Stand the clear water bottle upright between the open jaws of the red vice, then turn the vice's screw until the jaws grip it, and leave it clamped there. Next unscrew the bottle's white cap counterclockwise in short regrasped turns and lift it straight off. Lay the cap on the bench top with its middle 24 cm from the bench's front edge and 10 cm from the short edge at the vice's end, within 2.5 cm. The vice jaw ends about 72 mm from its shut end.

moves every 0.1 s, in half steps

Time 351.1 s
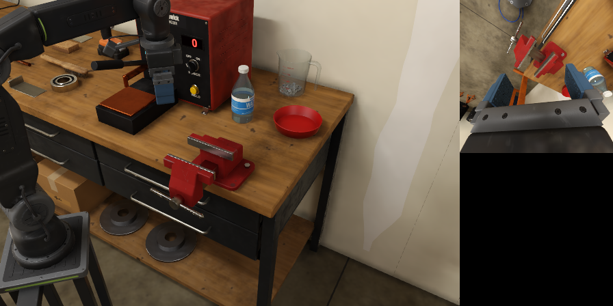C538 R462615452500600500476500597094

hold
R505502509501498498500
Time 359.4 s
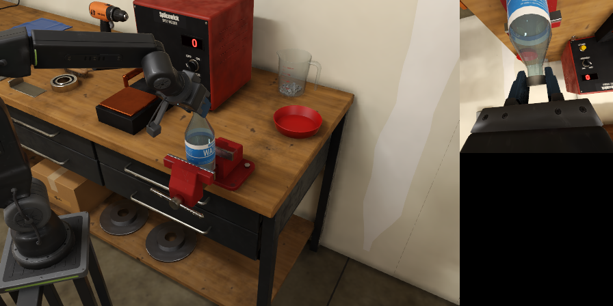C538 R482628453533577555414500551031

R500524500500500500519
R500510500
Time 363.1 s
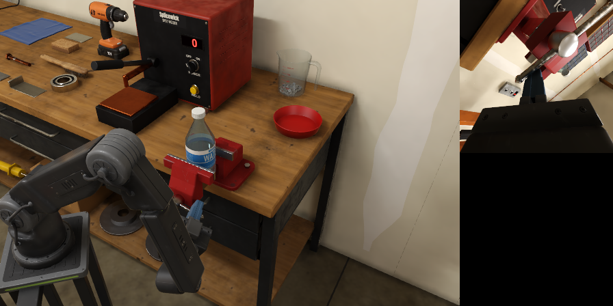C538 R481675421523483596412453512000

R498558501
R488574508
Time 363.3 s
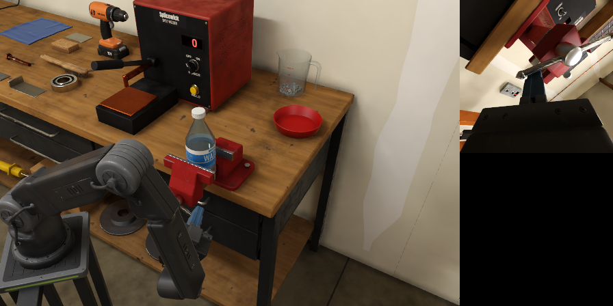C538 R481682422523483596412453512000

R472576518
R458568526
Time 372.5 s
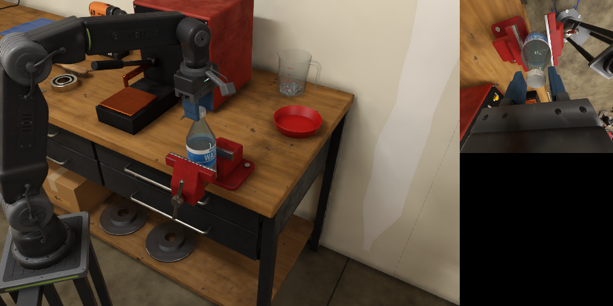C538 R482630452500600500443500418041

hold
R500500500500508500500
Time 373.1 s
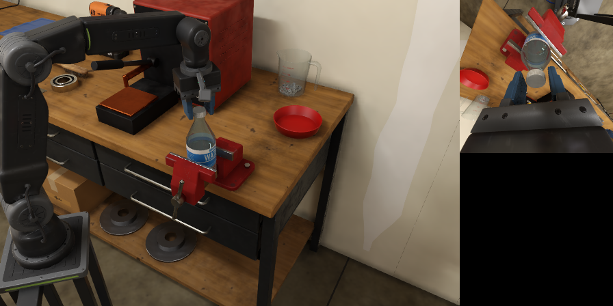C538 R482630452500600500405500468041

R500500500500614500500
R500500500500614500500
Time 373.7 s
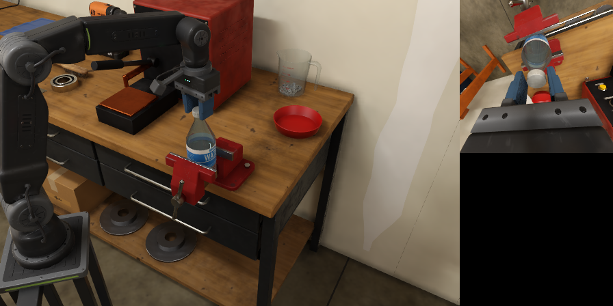C538 R482630452500600500424500565033

hold
hold
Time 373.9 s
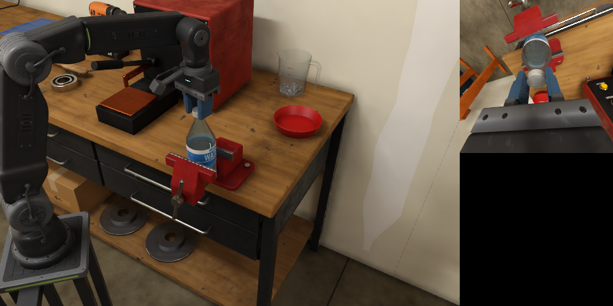C538 R482630452500600500424500565031

hold
R500500500500492500500
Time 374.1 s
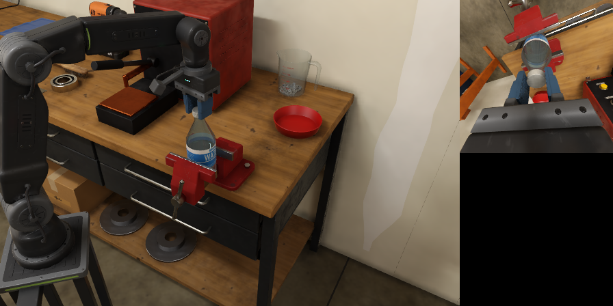C538 R482630452500600500424500565031

R500500500500454500500
R500500500500412500500
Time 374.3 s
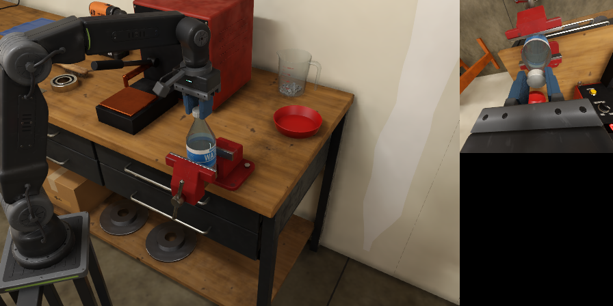C538 R482630452500600500411500546031

R500500500500390500500
R500500500500386500500
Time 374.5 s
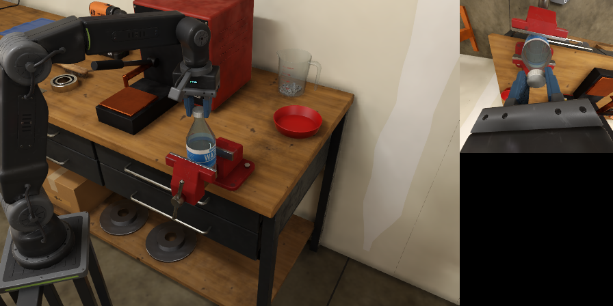C538 R482630452501600500400501507031

R500500500500386500500
R500500500498388501500
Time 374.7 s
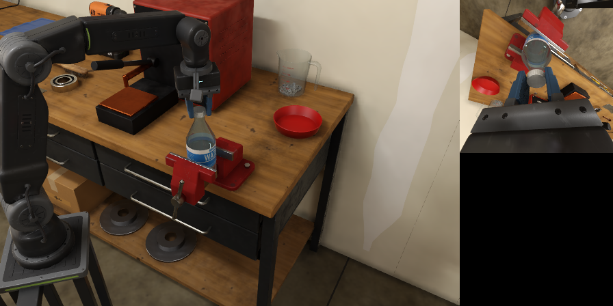C538 R482630452500600500406500466031

R500502500498388501500
R500502500500394500510
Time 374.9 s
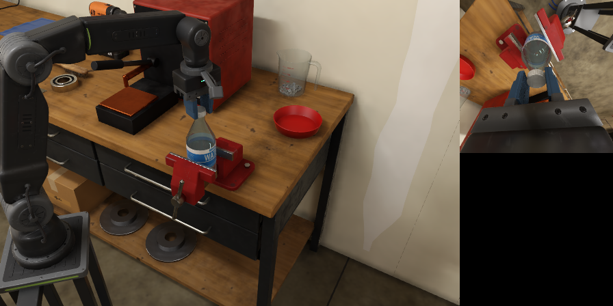C538 R482630452500600500427500431031

R498502501500432500500
R498502499500474500500
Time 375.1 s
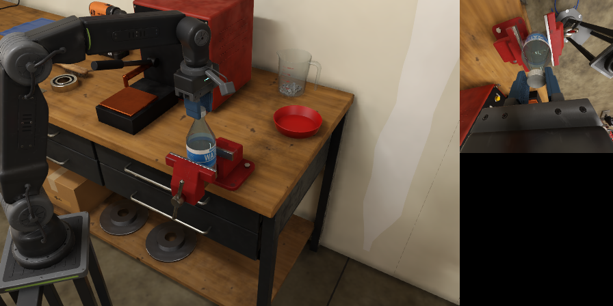C538 R482630452500600500443500418035

hold
hold
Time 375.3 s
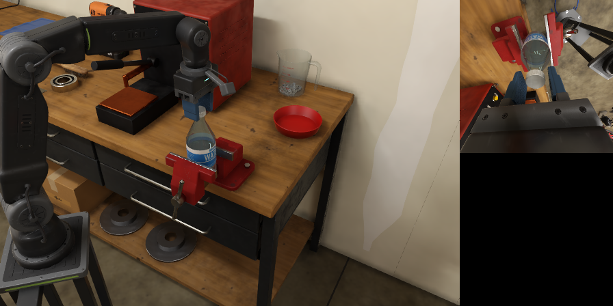C538 R482630452500600500443500418041

hold
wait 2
R504498499492538492500
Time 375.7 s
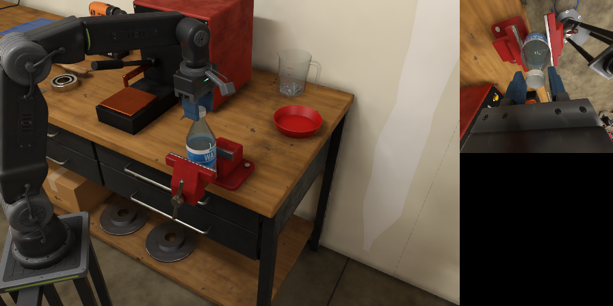C538 R482630452500600500443500418041

R505496495484574486500
R502496493481588485500
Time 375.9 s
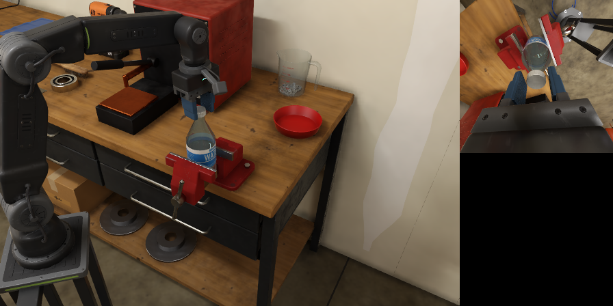C538 R482630452504600494424499436041

R500496492478590488500
R498496492475592491500
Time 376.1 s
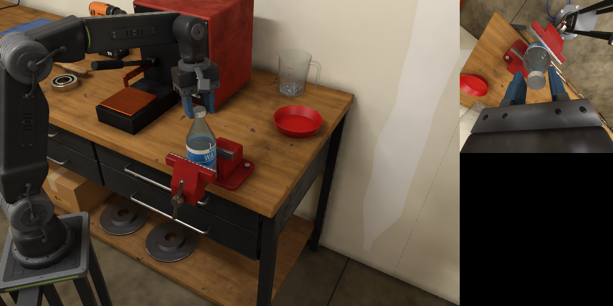C538 R482629451506599484407499464041

R496496493474592495500
R495496495475590499500
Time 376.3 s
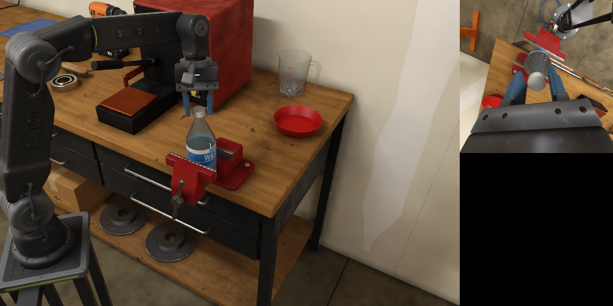C538 R482629450500596473400500497041

R493498498474590505500
R492498502475590509500
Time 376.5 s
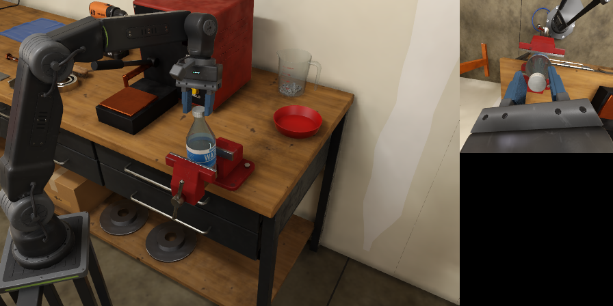C538 R481628450489593466405500530041

R493498504478584510476
R497498503488554508500
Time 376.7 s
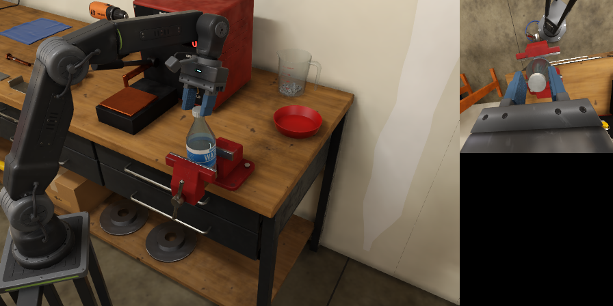C538 R480628450475590464419500558041

R500500500495520504500
hold
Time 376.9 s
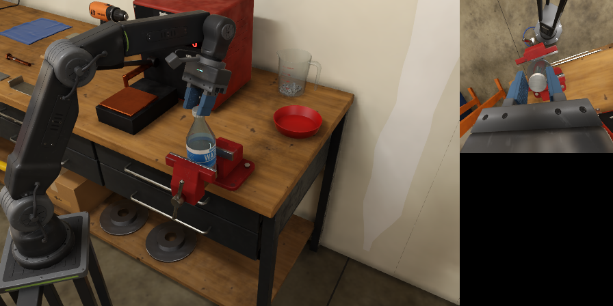C538 R480628450470589465424500566032

hold
hold
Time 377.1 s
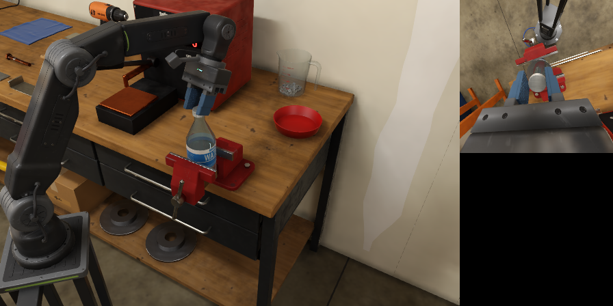C538 R480628450470589465424500565031

R502500499500494500500
R503500497500462500500
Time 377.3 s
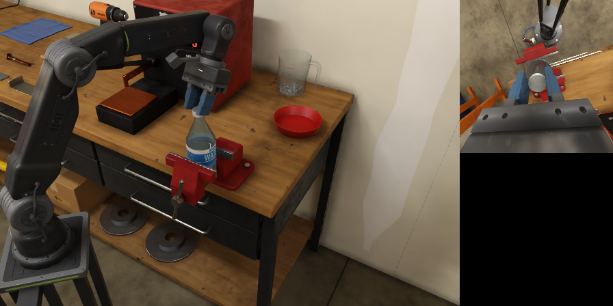C538 R480628450471589464421500562031

R505500496500428500500
R508500498500412500500
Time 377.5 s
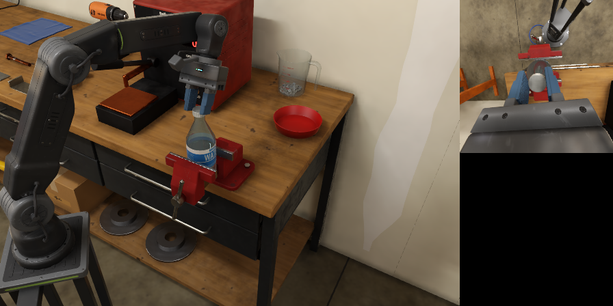C538 R481628450484589457406500535031

R508500498500410500500
R506500500500410500500
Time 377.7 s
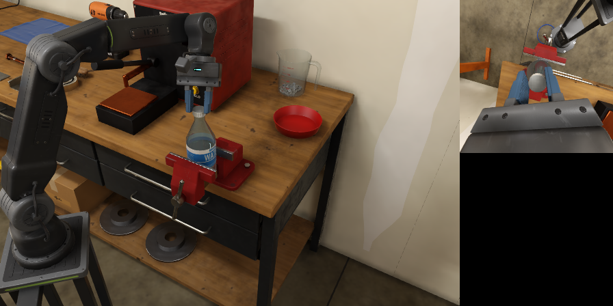C538 R482628450499589454400500503031

R507500502500410500500
R507500502500410500500
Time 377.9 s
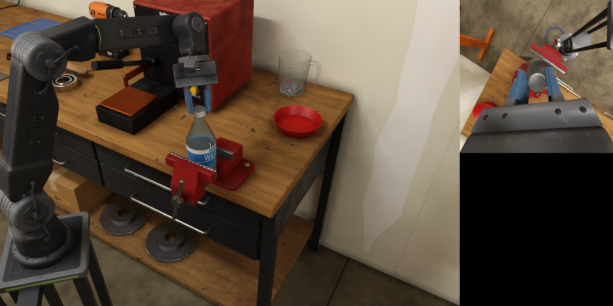C538 R483628450514589456405500470031

R505500505500410500500
R505500505500410500500
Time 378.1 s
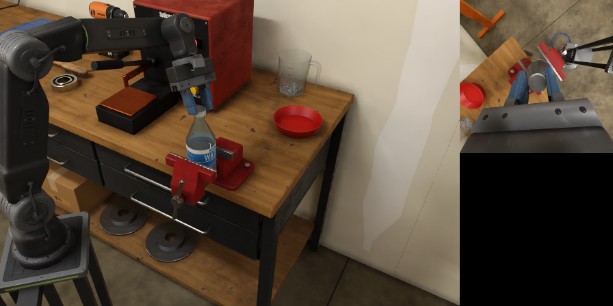C538 R483628450528588462420500440031

R504498505500416500500
R501496504500446500500
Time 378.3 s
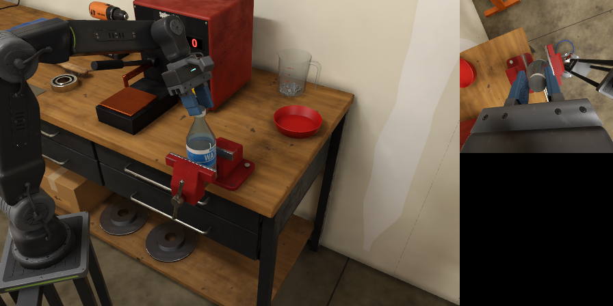C538 R484627451536588470436500423031

R499492502
R498488501
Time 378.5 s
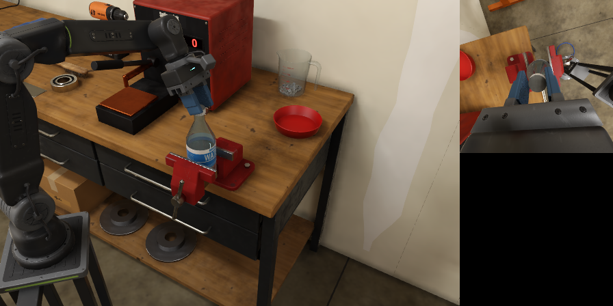C538 R484626451538588473443500418031

R500488500
R500492500
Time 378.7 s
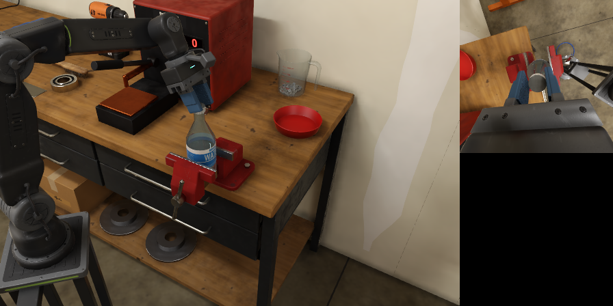C538 R484625451538588473443500418031

hold
hold
hold
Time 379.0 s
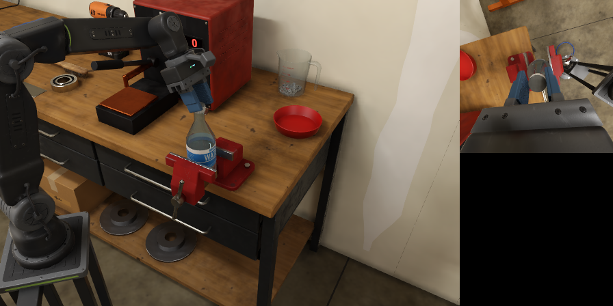C538 R484625451538588473443500418031

R500484500
R503470503500498500500
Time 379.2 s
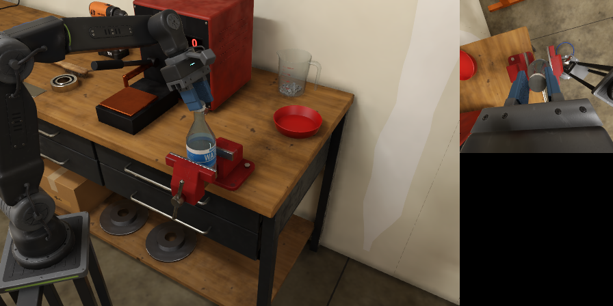C538 R484623451538588473443500418031

R522466521502492499500
R547474541500484500500
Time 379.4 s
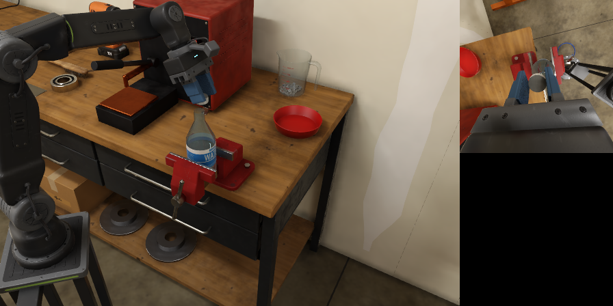C538 R487619454539589475446500416031

R568496556500478500500
R575520562500476500500
